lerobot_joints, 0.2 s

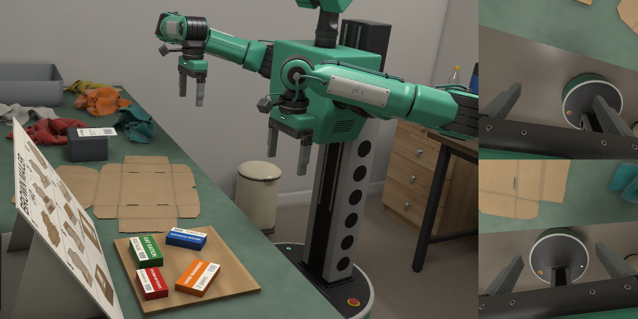R joints 105 31 -86 110 -74 96 -100, 495 -78 1021, 0 0 -100, 0 -100 0, 110. L joints 119 75 -105 113 102 -98 38, 484 421 994, 0 0 -100, 0 -100 0, 110. Torso joints 530. Base. Camera 1158 1281 1395, -50 -79 -35, -86 51 8
{"right_j1.pos": 105.5, "right_j2.pos": 30.9, "right_j3.pos": -86.5, "right_j4.pos": 109.9, "right_j5.pos": -73.6, "right_j6.pos": 96.1, "right_j7.pos": -99.7, "right_grip.pos": 100, "left_j1.pos": 118.8, "left_j2.pos": 74.7, "left_j3.pos": -105.4, "left_j4.pos": 113.1, "left_j5.pos": 101.8, "left_j6.pos": -98.5, "left_j7.pos": 38.2, "left_grip.pos": 100, "t1.pos": 530.3, "forward.pos": 0.0, "left.pos": 0.0, "turn_left.pos": 0.0}

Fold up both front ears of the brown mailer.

{"right_j1.pos": 105.4, "right_j2.pos": 30.9, "right_j3.pos": -86.5, "right_j4.pos": 109.8, "right_j5.pos": -73.6, "right_j6.pos": 96.1, "right_j7.pos": -99.8, "right_grip.pos": 100, "left_j1.pos": 118.8, "left_j2.pos": 74.6, "left_j3.pos": -105.4, "left_j4.pos": 113.0, "left_j5.pos": 101.8, "left_j6.pos": -98.5, "left_j7.pos": 38.3, "left_grip.pos": 100, "t1.pos": 530.3, "forward.pos": 4.7, "left.pos": 59.0, "turn_left.pos": -3.1}
